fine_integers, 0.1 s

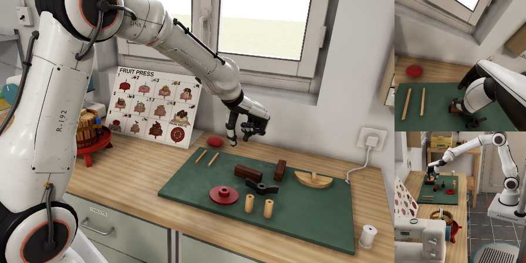R 727 74 141, 8 12 -99, 98 -19 6, 15, tips 21 41 177, 22 93 178, 9 62 105, -14 57 93, -30 56 84. Base. Camera -15 -449 582, 65 63 -42, 71 -71 3
72722,7394,14115,-23839,-19664,-2194,1525,2150,4057,17677,2164,9256,17833,898,6167,10539,-1382,5722,9336,-3047,5555,8438,0,0,0

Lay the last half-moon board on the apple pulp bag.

75671,2573,13328,-25896,-17175,-2477,1483,2163,4053,17680,2140,9286,17831,884,6164,10546,-1386,5724,9345,-3019,5557,8447,0,1,0
